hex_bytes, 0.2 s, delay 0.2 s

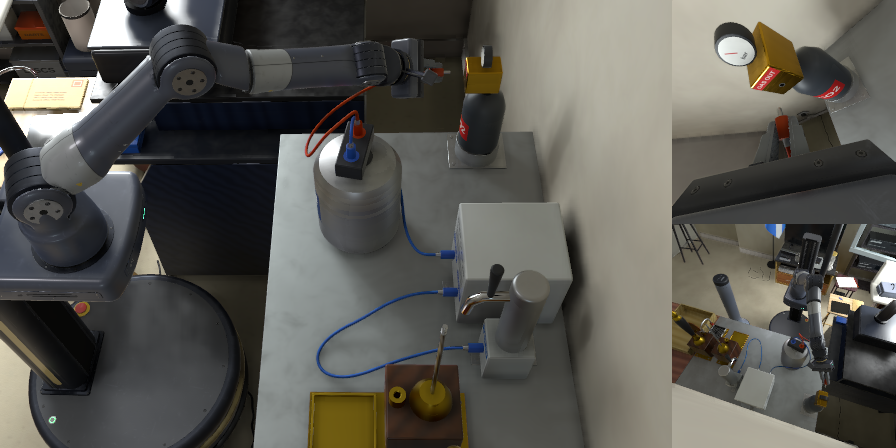R 158 1075 1080, 64 60 48, -2 64 -77, 16. Base. Camera 2097, -4 83 55, 100 4 0

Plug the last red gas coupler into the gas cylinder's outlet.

80380280381980B80AFEF800800800
